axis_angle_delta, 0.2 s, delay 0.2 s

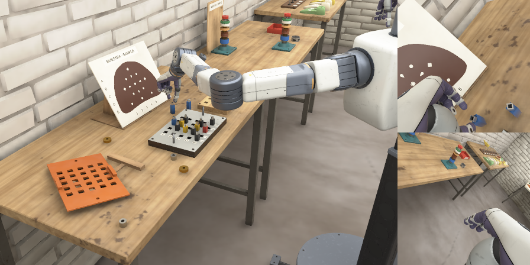R 398 -340 328, 0 0 -100, 88 -48 0, 96, tips 15 -12 123, 21 106 124, 4 106 125, -13 107 122, -28 104 102. L 602 539 72, 0 0 -100, -97 -23 0, 13, tips 15 -27 124, 15 -67 125, 7 -43 74, -10 -40 66, -21 -39 59. Base. Camera -732 1107 726, 77 -40 -49, -46 -89 0

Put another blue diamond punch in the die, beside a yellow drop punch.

right position: 0.0 0.0 0.0
left position: -0.1 0.0 -1.2; rotation: 0.66 -0.29 -0.69 0.8; gripper: 1.3; thumb: 0.0 0.0 0.0; index: 0.0 0.0 0.0; middle: 0.0 0.0 0.0; ring: 0.0 0.0 0.0; little: 0.0 0.0 0.0
base: 0.0 0.0 0.0
